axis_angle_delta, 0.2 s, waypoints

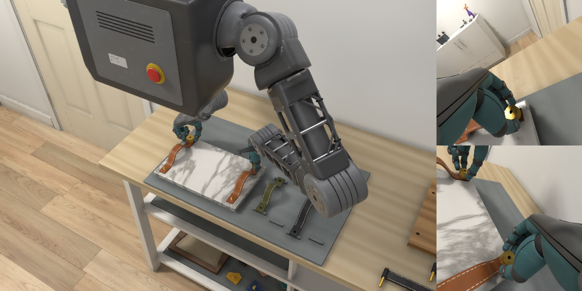R 218 -122 54, -1 1 -100, 79 61 0, 26, tips 14 26 124, 24 66 126, 6 67 126, -10 43 55. L 218 133 55, 0 0 -100, 19 -98 0, 25, tips 16 -26 124, 24 -66 125, 6 -66 125, -10 -43 56. Base. Camera -665 -621 1094, 59 43 -69, 54 -84 -6

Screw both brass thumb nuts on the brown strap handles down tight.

right position: 0.0 0.0 0.0; rotation: 0.00 0.00 1.00 16.3; gripper: 3.0; thumb: 0.0 -0.2 0.0; index: 0.0 0.3 0.0; middle: 0.0 0.2 0.0; ring: 0.0 0.0 0.1
left position: 0.1 0.0 0.0; rotation: 0.00 0.00 1.00 18.6; gripper: 2.6; thumb: 0.0 0.0 0.0; index: 0.0 -0.1 0.0; middle: 0.0 -0.1 0.0; ring: 0.0 0.0 0.0
base: 0.0 0.0 0.0
